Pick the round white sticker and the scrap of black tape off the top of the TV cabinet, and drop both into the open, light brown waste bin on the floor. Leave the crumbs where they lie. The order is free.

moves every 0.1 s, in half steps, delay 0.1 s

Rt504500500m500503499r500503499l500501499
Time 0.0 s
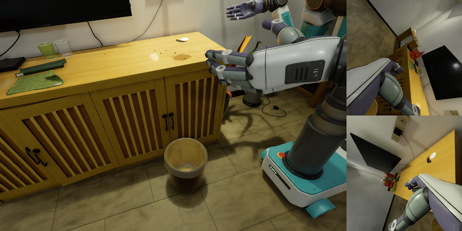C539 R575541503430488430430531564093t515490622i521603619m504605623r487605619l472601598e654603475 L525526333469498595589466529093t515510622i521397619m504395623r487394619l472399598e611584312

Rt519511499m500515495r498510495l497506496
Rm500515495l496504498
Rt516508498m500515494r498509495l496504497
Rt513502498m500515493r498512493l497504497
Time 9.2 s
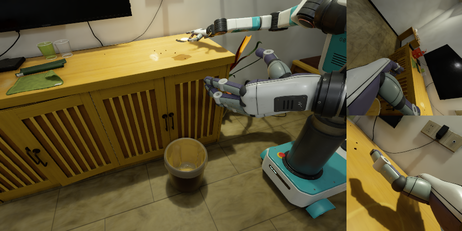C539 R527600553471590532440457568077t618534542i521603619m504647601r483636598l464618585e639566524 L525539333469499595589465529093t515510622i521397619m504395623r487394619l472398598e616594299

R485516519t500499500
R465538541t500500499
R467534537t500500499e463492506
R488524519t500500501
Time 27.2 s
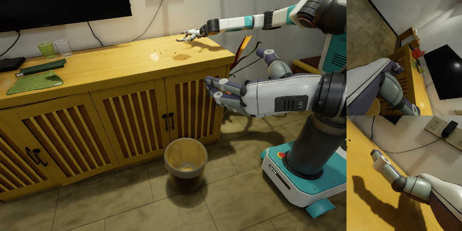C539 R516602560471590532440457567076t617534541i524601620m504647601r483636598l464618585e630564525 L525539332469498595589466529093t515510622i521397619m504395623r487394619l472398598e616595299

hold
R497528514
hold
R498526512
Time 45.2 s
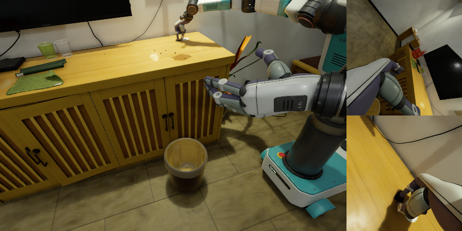C539 R503593572500600500433499574000t515533622i521563623m505529583r492526580l484528571e596538522 L525539332469498595589466529093t515510622i521397619m504395623r487394619l472398598e616595299

R500506500
R500508500
R500506500
Rt500502500
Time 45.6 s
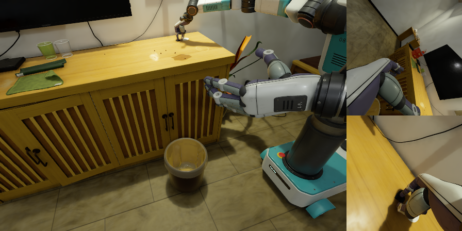C539 R503595572500600501433499574000t515533622i521563623m505529583r492526580l484528571e596538522 L525539332469498595589466529093t515510622i521397619m504395623r487394619l472398598e616595299

Rt500504500
Rt500505499
Rt499507499
Rt499505499i500495499
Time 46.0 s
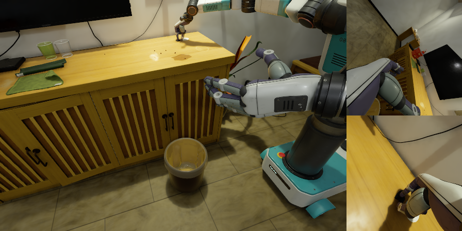C539 R503594572500600500433499574000t515534622i521563623m505529583r492526580l484528571e596538522 L525539332469498595589466529093t515510622i521397619m504395623r487394619l472398598e616595299

Rt498504499i500493498
Rt500516494
R502504501i500495499
Rt499514494i500494498
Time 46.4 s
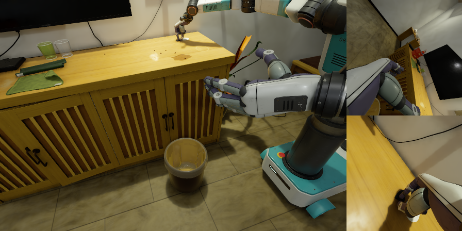C539 R503595572500600500433499574000t516539621i521556621m505529583r492526580l484528571e596538522 L525539332469498595589466529093t515510622i521397619m504395623r487394619l472398598e616595299

Rt498511495
Rt498512495i500497499
Rt497512494i499495498
Rt498513494
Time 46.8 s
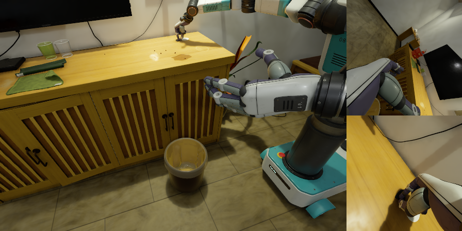C539 R503595572500600500433499574000t516542620i522555621m505530583r492526580l484528571e596539522 L525539332469498595589466529093t515510622i521397619m504395623r487394619l472398598e616595299

Rt499513494
R500498500t501512495i500494498
Rt502512495
hold
